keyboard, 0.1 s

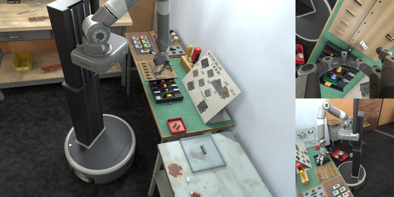R 168 986 1205, 3 100 3, 70 -5 71, 7, tips 0 -18 158, 30 95 176, 0 13 160, -30 99 175. Base. Camera 1081, 6 72 69, 100 -9 0

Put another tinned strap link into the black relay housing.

> a3 s15 q11 x7
